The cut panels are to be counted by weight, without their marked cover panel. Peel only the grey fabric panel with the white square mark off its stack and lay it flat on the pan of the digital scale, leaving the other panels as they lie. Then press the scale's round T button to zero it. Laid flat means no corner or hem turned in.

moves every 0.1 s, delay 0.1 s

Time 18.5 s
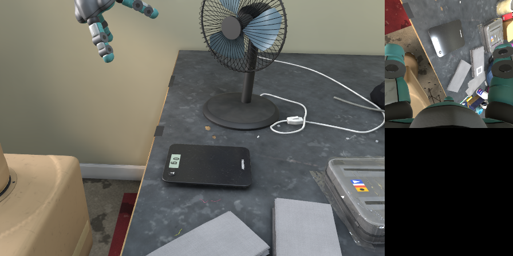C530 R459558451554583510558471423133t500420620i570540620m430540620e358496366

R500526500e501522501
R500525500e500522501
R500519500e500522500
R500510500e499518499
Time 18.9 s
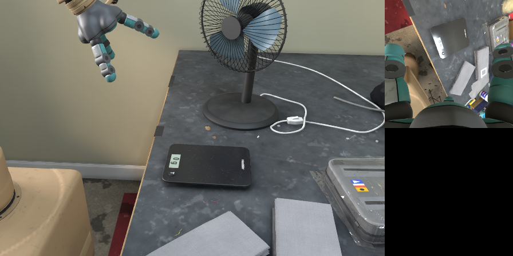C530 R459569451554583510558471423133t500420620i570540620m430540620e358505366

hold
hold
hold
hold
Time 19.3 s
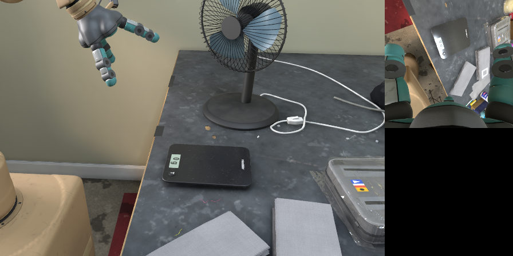C530 R459570451554583510558471423133t500420620i570540620m430540620e358510366

R499501500500501500500
R496506499500506498500t500504500i497498500m503498500
R491513499500513496500t500507500i494496500m506496500
R485517500500517495500t500510500i492495500m508495500
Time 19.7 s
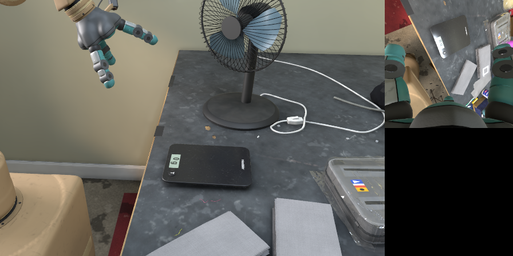C530 R458572451556582506552470420133t500422620i567539620m433539620e359510365

R481518501500519495500t500510499i491495499m509495499
R480516502500519495500t500511499i491495499m509495499
R482514503500519495500t500511500i491495500m509495500
R489512505500517496500t500511500i491495500m509495500
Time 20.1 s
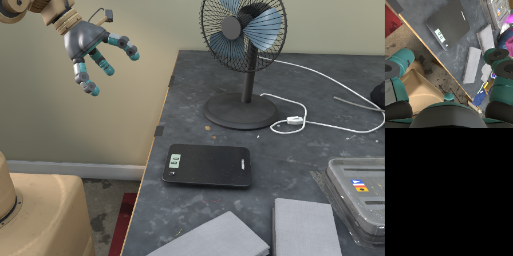C530 R450579452562578490527467409109t500435619i556533620m444533620e368507364

R498510508500514497500t500511500i490494500m510494500
R512508509500510498500t500511500i490494500m510494500
R524506509500507499500t500511500i490494500m510494500
R536505505t500512500i490494500m510494500
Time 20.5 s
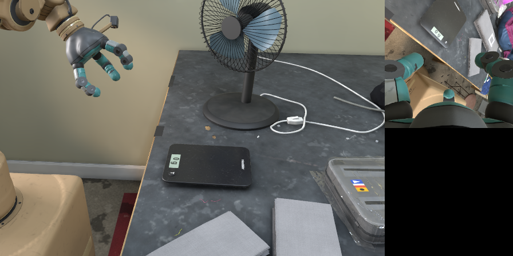C530 R452583455563575479508467406084t500448620i546526620m454526620e376503374

R545504502500501500500t500510500i490494500m510494500
R550502497t500505499i493496498m507496498
R552500493500498500500t500501500i499499500m501499500
R552498489t500502500i498499500m502499500
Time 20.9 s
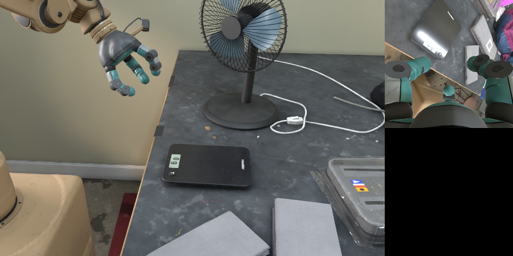C530 R471585455562575477506467406062t500459619i536521619m464521619e379500388

R552498486500497501500t500505499i494497499m506497499
R550499482t500512496i485491494m515491494
R548501478501497500500t500501500i499499500m501499500
R545505472501497500500t500496501i504502501m496502501
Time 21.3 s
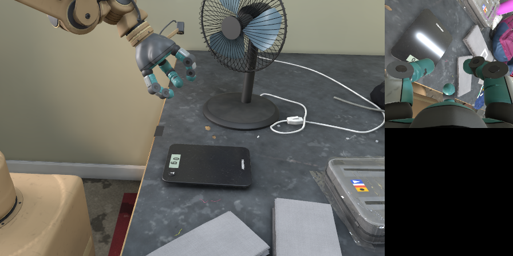C530 R492584448562576479509467406046t500466617i528516617m472516617e384499396

R541508467500497501500t500494502
R537511463
R533514461500498500500i502501501m498501501
R531516460501498500500
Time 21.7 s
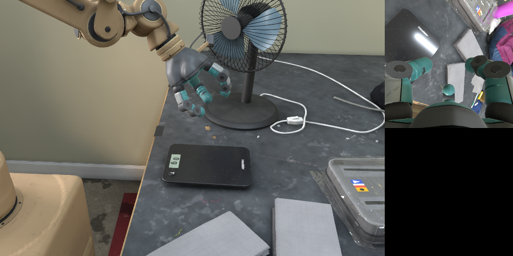C530 R508589434561577482512468406058t500460619i534520619m466520619e391499400

R530517458500497501500
R529517458
R529517458500498501500
R529517459
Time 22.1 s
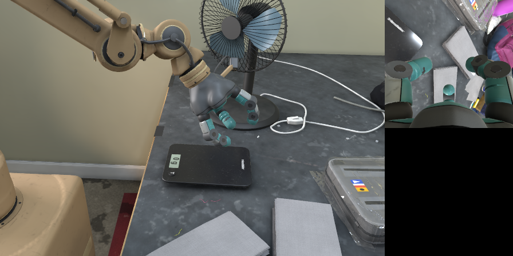C530 R521596417561578484516468406059t500460619i535520620m465520620e400500402

R530518460500498500500
R532517462500498501500
R534516463500498501500
R533515466500498501500
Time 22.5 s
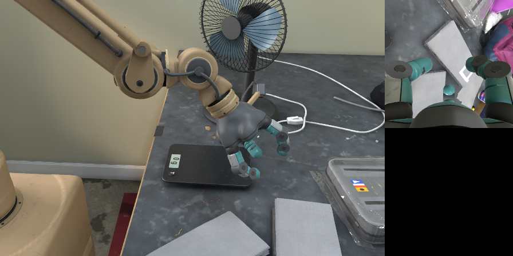C530 R534604400560579486519469407059t500460619i535520620m465520620e413503400

R532515469
R530513473500499501500
R528512475500499501500
R525511477500499500500
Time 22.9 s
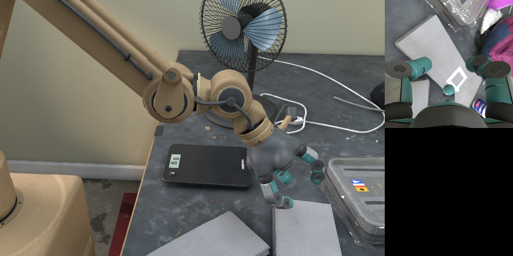C530 R547610387559580488522470407059t500460619i535520620m465520620e427509397

R523510480500499500500
R514506488500499500500
hold
R499499500
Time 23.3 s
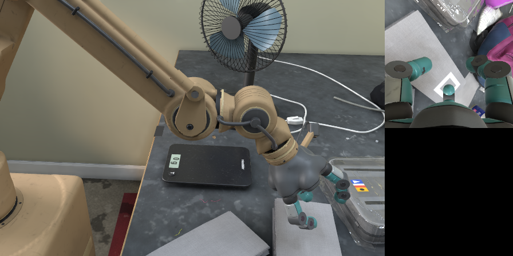C530 R555614380559580489523470408059t500460619i535520620m465520620e435514394

hold
R500502500
R501510500
R502519499
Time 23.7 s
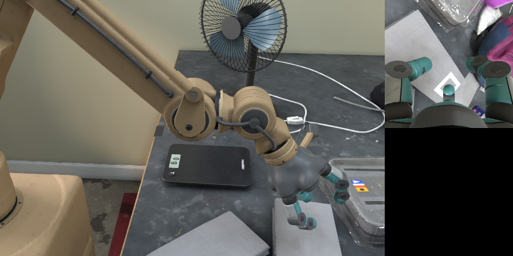C530 R554614380559580489523470408059t500460619i535520620m465520620e435514394

R502524499
R501524499
R500522500
R500521500
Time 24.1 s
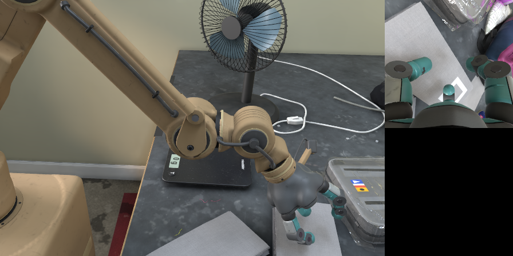C530 R555624380559580489523470408059t500460619i535520620m465520620e441518393

R500517500
R500512500
R499507500
hold
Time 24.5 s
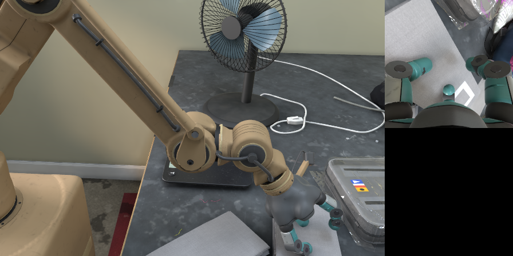C530 R555630380560580489523470408058t500461619i535520620m466520619e445521393

hold
Rt500498501
Rt500499501i498499500m500500501
Rt500503501i496497500m503498501
R500502500
Rt500504501i495497500m503498501
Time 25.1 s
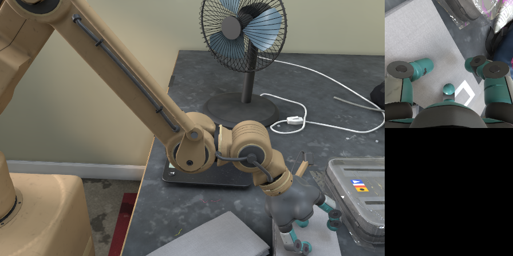C530 R555630380559580489523470407054t500463619i533519620m468518619e445521393

R499503500t500504500i495497500m504498500
Rt500504500i495497500m504498500
R499503500t500504500i495497500m504498500
Rt500504501i495497500m504498501
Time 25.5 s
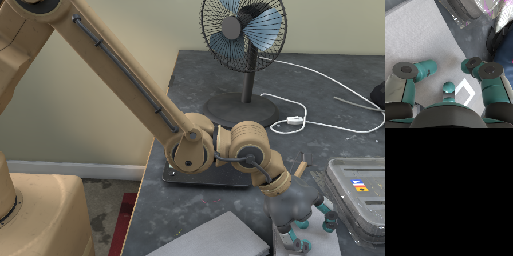C530 R554631380559580489523470407042t500469619i527516620m473516619e445521393

R499502500t500503501i495497500m504498501
R499503500t500504500i495497499m504498500
Rt500505500i495497499m505497500
R500503500i495497500m504497500
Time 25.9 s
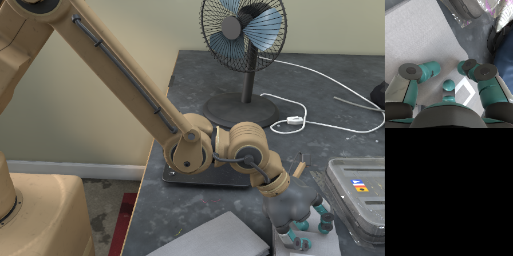C530 R554631380559580489523470407030t500475619i522513620m478513619e445521393

R499503500t500504500i495497501m504497501
Rt500504501i495497503m505497503
R499502500t500503501i494496502m505497503
R499503500t500504501i494496500m504498501
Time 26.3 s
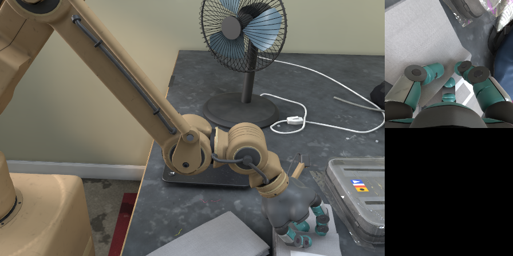C530 R553631380559580489523470408018t500480619i518510623m485509621e445521393

Rt500505500m502499500
R500503501t500505500i495497498
R499503501t500505500
R500503500t500505500
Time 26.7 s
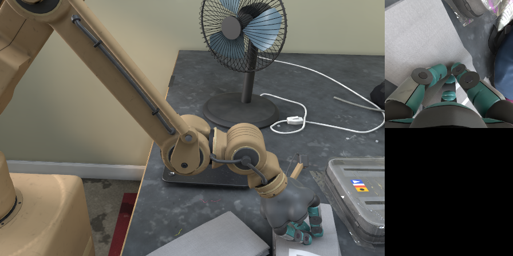C530 R553632380559580489523469408008t500486620i513508622m489506620e445521393

Rt500505499m499500501
hold
Rt500500499
Rt500502499i501501501m497502502
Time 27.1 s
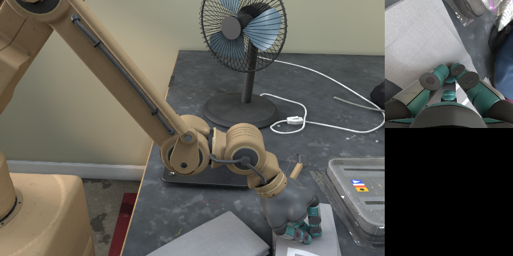C530 R552632380560580489523469408005t500488620i513507622m490506620e445521393

Rt500510494i491495494m507496495
Rt500517488i481489484m516491486
Rt500524481i474485474m524486476
Ri478487477
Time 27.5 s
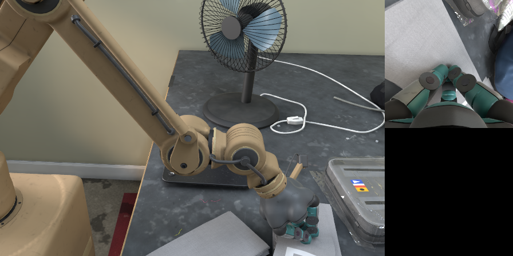C530 R552632380560580489523470408001t500488620i508505619m491505620e445521393

hold
Rt500524480m523487476
R501499500
R501494500
R501487500
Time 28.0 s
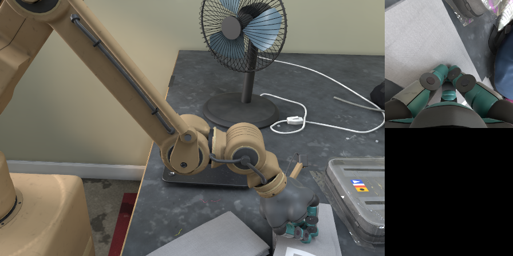C530 R552631380559580489523470408000t500488620i508505619m491505620e445521393

R500479500
R499472500
R500468501
R500463502
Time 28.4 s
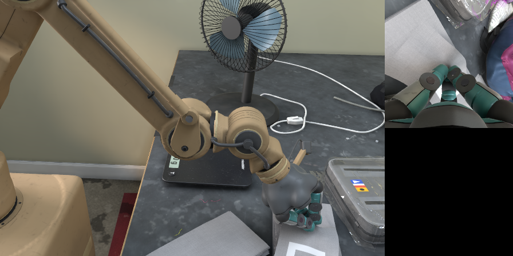C530 R553622380559580489523470408000t500488620i508504619m491505620e440517393

R500458503
R501456507
R502457513
R502469513
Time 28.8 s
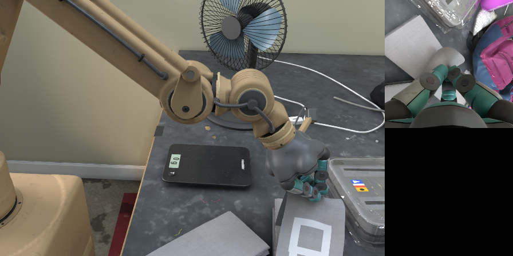C530 R553604383559580489523470407000t500488620i508504619m491505620e430511394

R501485508
hold
R501500500
hold
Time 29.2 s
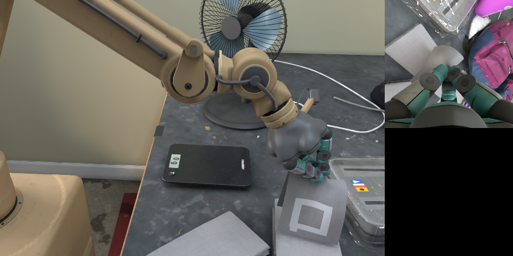C530 R553599385559580489523470408000t500488620i508504619m491505620e426509396

hold
hold
hold
hold
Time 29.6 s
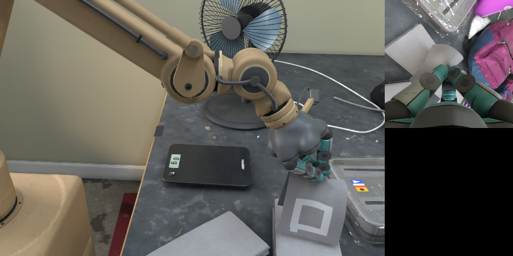C530 R554599385559580489523470408000t500488620i508504619m491505620e427509396

hold
hold
R485501501
R470503503500499501500
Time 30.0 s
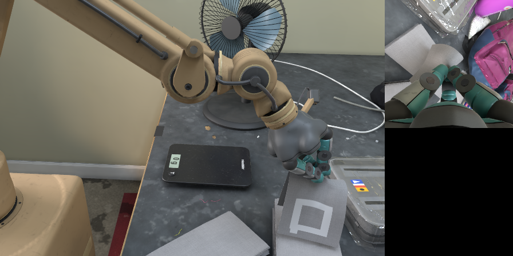C530 R553599385559580489523470408000t500488620i508504619m491505620e427509396

R462503505
R463504506500498501500
R462505508
R461505510501498501500
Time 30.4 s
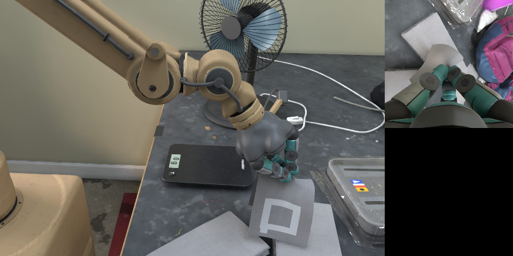C530 R538600388559580490525470408000t500488620i508504619m491505620e417504396

R460505513
R461506515500498501500
R461507520500498501500
R464508525500497501500
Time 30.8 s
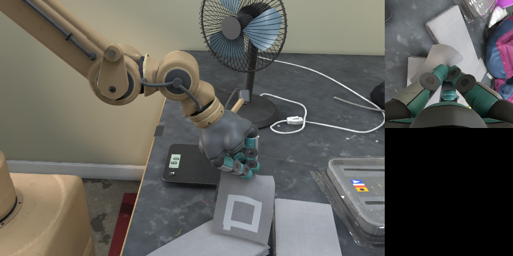C530 R521603394559581492528470409000t500488620i508504619m491505620e405501398

R471509533500497502500
R480511541501497502500
R492511548
R500510552
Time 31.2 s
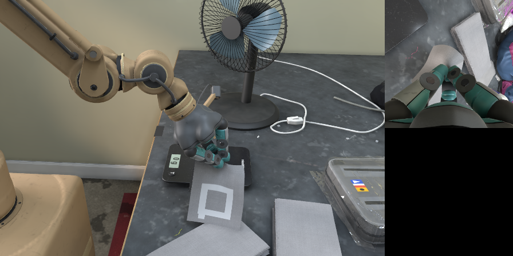C530 R510607409558582494532471410000t500488620i508504619m491505620e399500399

R505509553
R505507554
R505504553
R504502553
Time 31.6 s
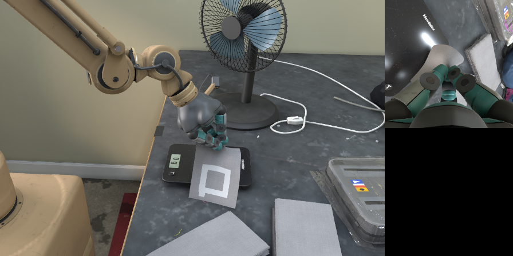C530 R512610431557582494532471410000t500488620i508504619m491505620e406502405

R504502551
R504503549
R504506545
R503509539
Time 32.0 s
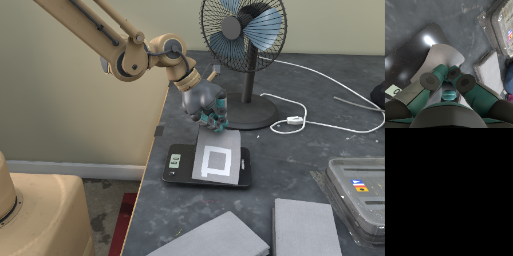C530 R514612452557582494532471410000t500488620i508504619m491505620e413504413

R502516521
R500522503
R499525490
R499525487
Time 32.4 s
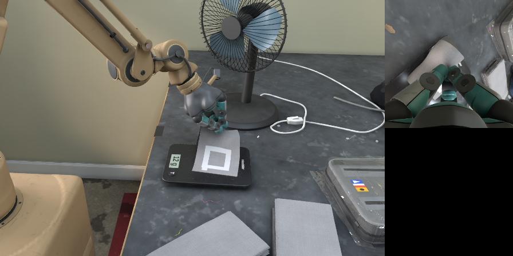C530 R515619459557582495532471410000t500488620i508504619m491505620e419508420

R499525488
R499524491
R499521494
R500517496
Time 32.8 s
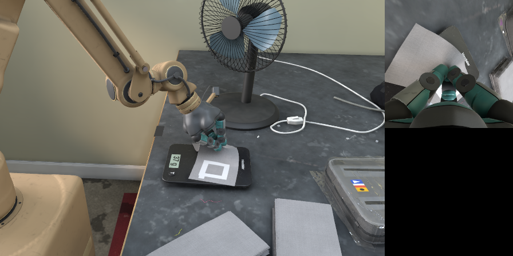C530 R515630455558582495532472410000t500488620i508504619m491505620e426512422

R500510498
hold
hold
hold
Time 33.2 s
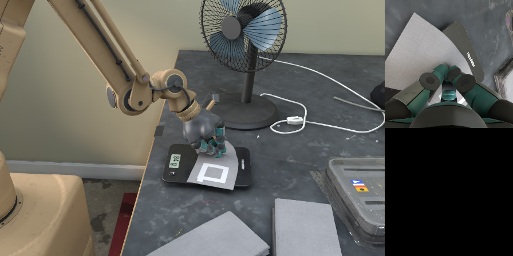C530 R515633454557582495532472410000t500488620i508504619m491505620e429514424

Rt500523482i479488478m523487477
R501500499t500514489i488493489m513492488
R502501499t500498497i505503499m497502498
Rt500481500i524514502m478513501
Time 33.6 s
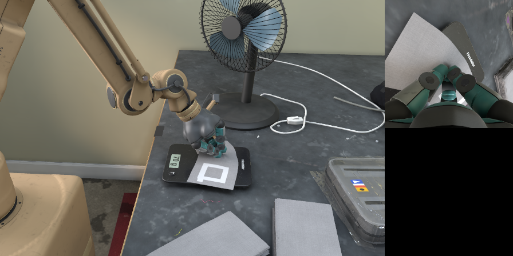C530 R515634454557582495532472410001t500488620i508504619m491505620e429514424

R502501500t500469499i530517500m472516499
Rt500471499m473516499
R502501500t500477499m481511499
Rt500481500i508504500m485509500
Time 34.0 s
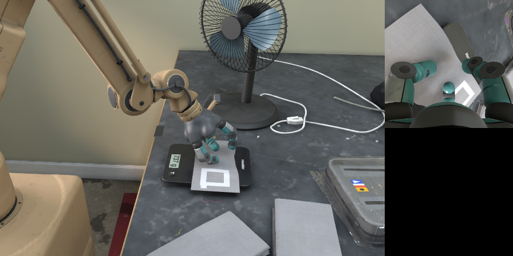C530 R515633454557582495532472410050t500466617i532519620m470517618e430514424

R502502501t500484501m487507500
R502502501t500486502m489507501
R503502501t500496502i496498499m499500501
Rt500506501i489493496m510494499
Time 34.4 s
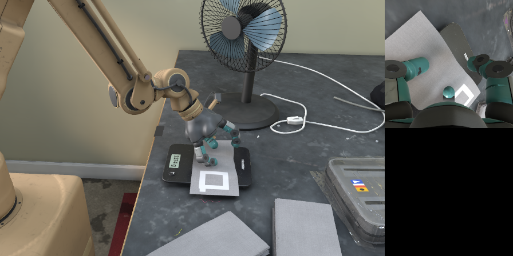C530 R516633453557582495532472410066t500456616i537521620m462522617e430514423

R503502500t500514498i481489491m520489494
R503502500499500500500t500517495i479488488m523487489
R503500500t500496503i509505503m493504503
hold
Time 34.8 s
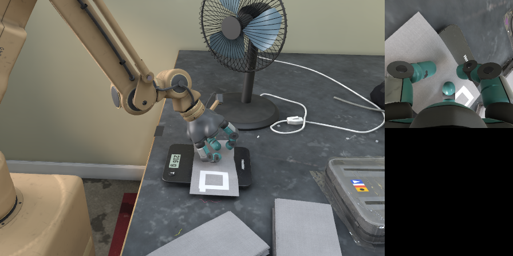C530 R517633454557582495533472410030t500470614i519511612m479512612e430515423

R501498499
R501497499t500493503
R501490500t500493502
R499481500501501500500t500494501
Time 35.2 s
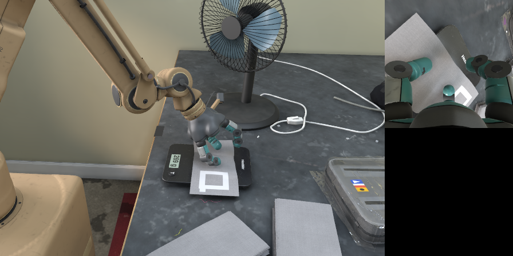C530 R518632453557582495533472410061t500459620i535520619m464521619e430514423

R490474496505503500500t500498500
R481473491509505501500t500501499
R471481485512506501500
R465492482514507501500
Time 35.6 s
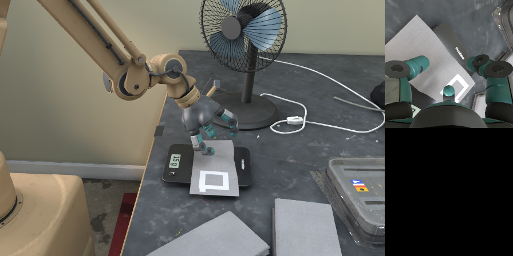C530 R512622451556583499528480406065t500456620i536521619m463521619e421508417

R463498482513507502500
R465500483512507502500
R468500484511506502500
R472500486509505501500
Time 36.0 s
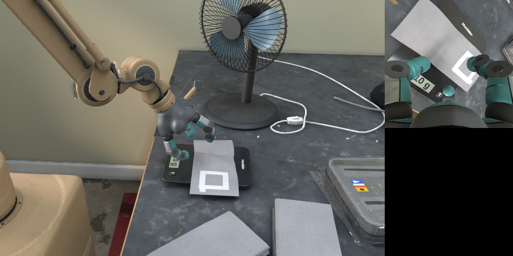C530 R497621444555583509519499402064t500457619i536521619m463521619e410503410

R482500492505503501500
hold
hold
hold
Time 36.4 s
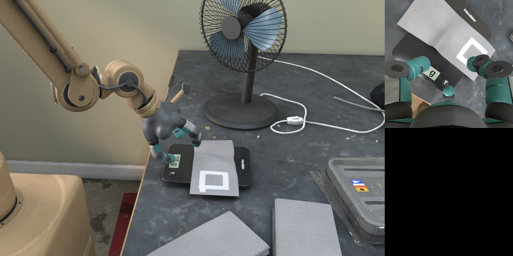C530 R491621441554583513515505401064t500457619i536521619m463521619e404501406

R500509499
R501519498
R502521499
R501518500
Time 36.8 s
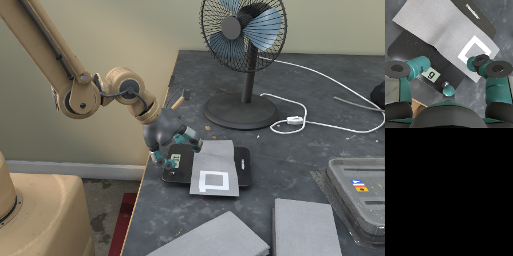C530 R491626441555583513515505401064t500457619i536521619m463521619e409503409

R500515500
R500512500
hold
R500504500
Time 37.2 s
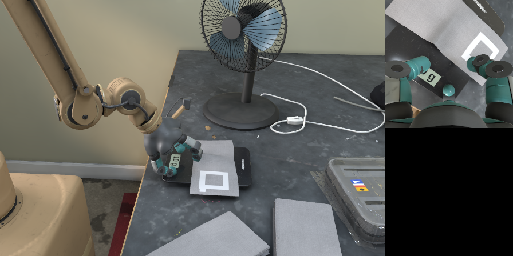C530 R491631441554583512515505401061t500457619i536521619m467519618e417506413

R501503501m495503502
Rm494504503
R501500501t500498500i502501500m491505503
R501489501t500495500i505503500m486508503
R501476501t500492500i508505500m481511502
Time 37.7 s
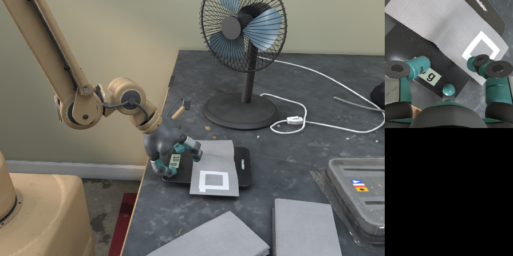C530 R491631441554584512515504401061t500457619i537521619m467519618e417506412

R500465500501501499500t500490500i510506500m479512499
R500460499501502500500t500489500i511506500m489506499
R500459500501502501500t500488500i511506500m494503499
R500460500502502501500t500488500i511506500m495503500
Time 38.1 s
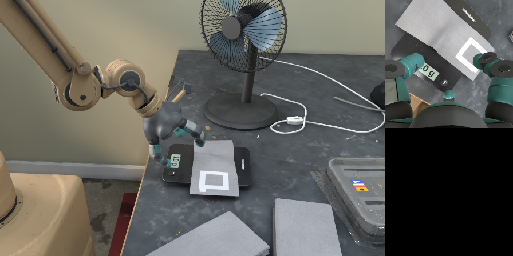C530 R491619441554583512514505401091t500446619i546527620m448530620e402501405

R501462500502502500500t500491500i508505500
R502463500501502500500
R502465501501502500500
R501466501501502500500
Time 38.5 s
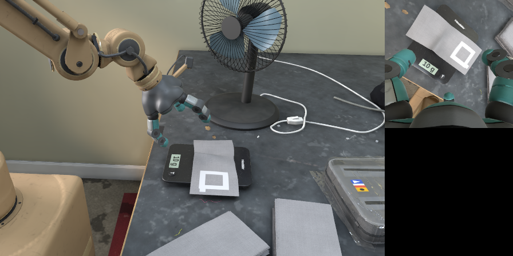C530 R492603441553584512511507401110t500435619i556532620m443533620e386499397

R501467500501502500500
R501469500
R501471500501501501500
R501474500501501501500
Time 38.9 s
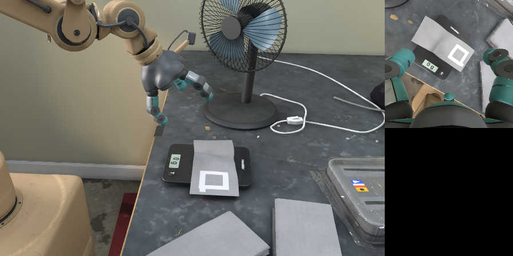C530 R492589441552584512508509401111t500434619i557533620m443533620e376500393

R501483500
hold
hold
hold
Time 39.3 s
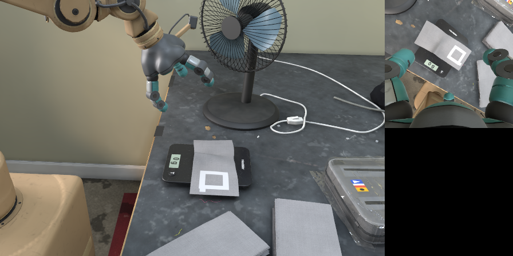C530 R492582441552585512507510401111t500434619i557533620m443533620e373500392

hold
hold
hold
hold
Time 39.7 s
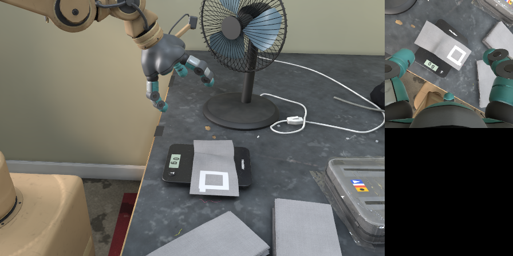C530 R492582441552585512507510401111t500434619i557533620m443533620e373500391

hold
hold
hold
